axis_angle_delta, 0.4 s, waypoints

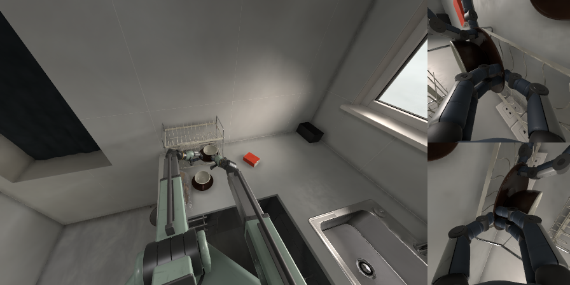R 644 401 105, 45 69 -57, 9 60 80, 0, tips 0 -14 144, 12 3 144, -12 1 145. L 609 500 103, 73 -34 -59, -42 44 -79, 0, tips 0 14 144, 12 -4 144, -12 0 144. Camera 33 45 891, 65 38 -66, 51 -86 0

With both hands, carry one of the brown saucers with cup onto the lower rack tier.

right position: 2.0 3.0 -2.0; rotation: -0.47 -0.40 -0.79 6.0; thumb: 0.0 2.4 -1.4; index: 0.0 -1.6 -0.8; middle: 0.0 -1.6 -0.9
left position: 2.5 3.0 -2.1; rotation: 0.42 -0.61 0.67 8.1; thumb: 0.0 -2.4 -1.3; index: 0.0 1.8 -0.8; middle: 0.0 1.3 -0.8
